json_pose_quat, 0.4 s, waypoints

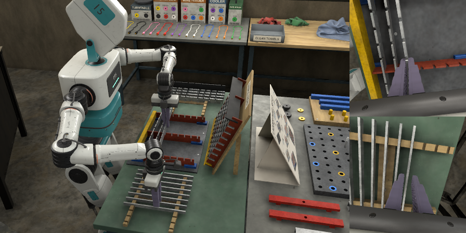R 416 -455 57, 0 0 -100, -8 -100 0, 18. L 374 40 86, 0 1 -100, 100 -3 0, 5. Base. Camera 643 -1403 1082, -13 83 -54, 99 14 -2
{"right": {"position": [0.416, -0.455, 0.057], "rotation": [0.000, 0.999, -0.042, -0.001], "gripper": 0.018}, "left": {"position": [0.374, 0.040, 0.086], "rotation": [0.001, -0.718, -0.696, -0.004], "gripper": 0.005}, "base": [0.000, 0.000, 0.000]}

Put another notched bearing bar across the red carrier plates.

{"right": {"position": [0.416, -0.455, 0.058]}, "left": {"position": [0.373, 0.031, 0.081], "rotation": [-0.005, -0.733, -0.680, -0.005], "gripper": 0.000}}
